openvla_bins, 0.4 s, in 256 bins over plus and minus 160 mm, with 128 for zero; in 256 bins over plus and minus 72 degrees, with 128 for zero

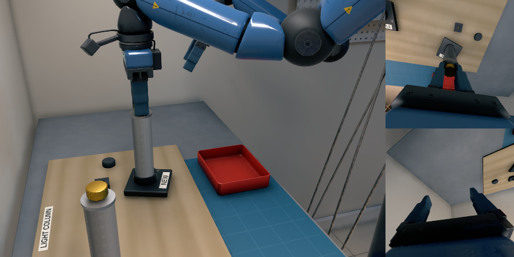R -11 -199 1071, -47 80 37, 1 43 -90, 94. L -108 -47 746, 1 90 43, -25 -42 88, 27. Base. Camera 484, 0 -90 -43

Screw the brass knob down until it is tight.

128 128 128 128 128 128 255 128 128 128 128 128 128 125 128 128 128
